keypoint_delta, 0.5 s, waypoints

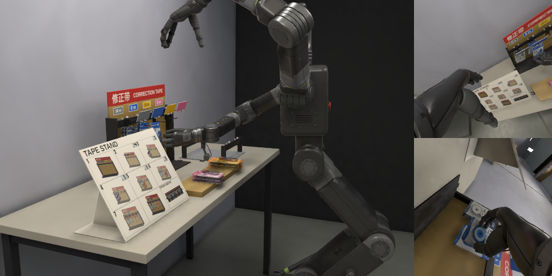R -201 385 1862, -91 14 39, -40 -6 -91, 44, tips 15 17 124, 24 75 125, 6 75 125, -10 43 56, -22 42 51. L -74 -25 1453, 0 100 0, 97 0 -26, 96, tips 15 12 123, 21 -106 124, 4 -106 125, -13 -107 122, -28 -104 102. Base. Camera 542, 0 19 98, 100 1 0

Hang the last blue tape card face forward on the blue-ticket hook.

R478510512491488486504490513t501525494i498487497m500487496r500500500l500500500 L500500500 B500500500
